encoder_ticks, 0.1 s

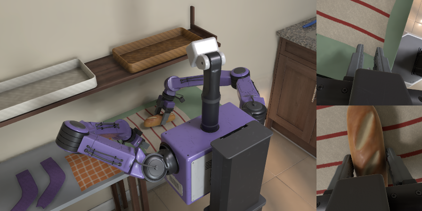R joints 91 39 80 92 -52 -71 -22, 541 -71 34, 1 44 -90, 100 -2 0, 62. L joints 141 47 25 131 -39 -25 -39, 399 104 54, 10 -58 -81, -99 -17 0, 22. Torso joints 619. Base. Camera -652 604 1135, 70 -40 -59, -53 -85 -6
3085,2492,2961,3090,1452,1235,1794,62,3647,2582,2337,3543,1599,1760,1605,22,619,0,0,2048

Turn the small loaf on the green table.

3072,2489,2958,3086,1444,1246,1777,60,3644,2577,2334,3547,1593,1773,1605,22,619,0,0,2048
